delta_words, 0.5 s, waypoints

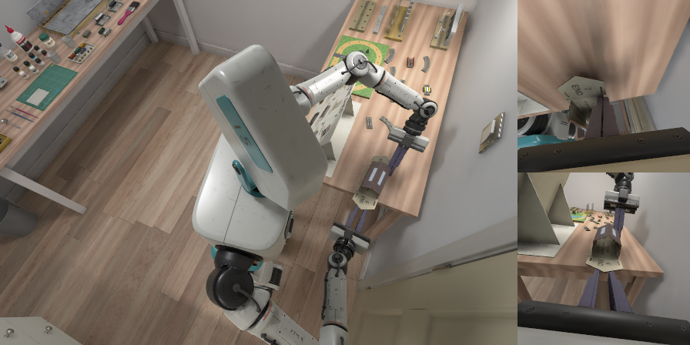R 284 1062 337, 47 37 80, 86 0 -51, 20. L 410 1040 482, -34 74 -58, 86 0 -51, 1. Base. Camera 1098, -8 90 43, 100 9 0

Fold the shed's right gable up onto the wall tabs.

R right 19 up 36 away 31 tipaway 0 L right 0 close 1 B500500500
